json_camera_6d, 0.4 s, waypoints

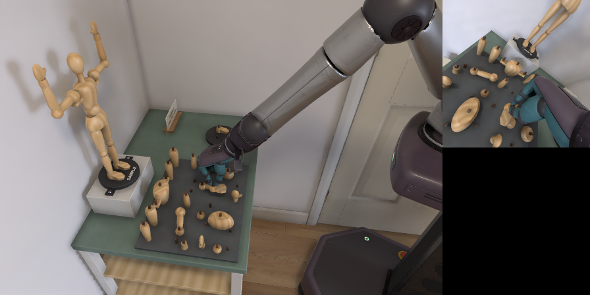R -27 98 861, 1 74 67, -97 -16 19, 0, tips 15 35 125, 16 52 126, 6 44 67, -9 41 59, -21 41 54. Camera 745, -1 -74 -67
{"arm": {"position": [-0.027, 0.098, 0.861], "rotation": [-0.249, 0.652, -0.716, -0.969, -0.158, 0.193], "gripper": 0.000, "thumb": [0.015, 0.035, 0.125], "index": [0.016, 0.052, 0.126], "middle": [0.006, 0.044, 0.067], "ring": [-0.009, 0.041, 0.059], "little": [-0.021, 0.041, 0.054]}}

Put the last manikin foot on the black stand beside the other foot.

{"arm": {"position": [-0.022, -0.017, 0.963], "rotation": [-0.231, 0.656, -0.718, -0.973, -0.150, 0.176], "gripper": 0.000, "thumb": [0.017, 0.044, 0.123], "index": [0.016, 0.051, 0.125], "middle": [0.006, 0.044, 0.067], "ring": [-0.010, 0.041, 0.059], "little": [-0.021, 0.041, 0.054]}}
